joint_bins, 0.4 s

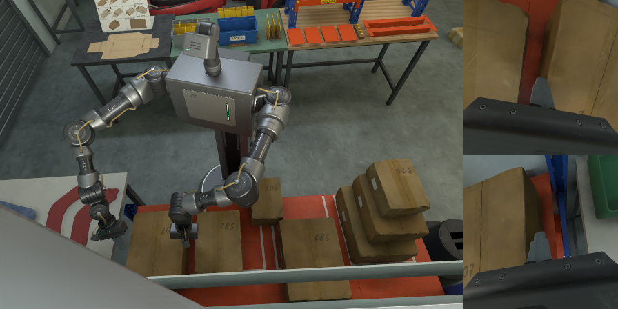R joints 88 34 -125 75 -19 5 -66, 696 -250 126, 43 39 -81, 45 -88 -19, 0. L joints 86 0 -107 73 -66 -16 2, 605 13 133, 30 -2 -95, 30 -95 11, 0. Torso joints 831. Base. Camera 823 361 1318, -50 -21 -84, -30 95 -6

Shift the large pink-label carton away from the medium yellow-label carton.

123 125 128 123 131 128 127 0 122 138 120 154 144 89 136 0 128 128 128 128
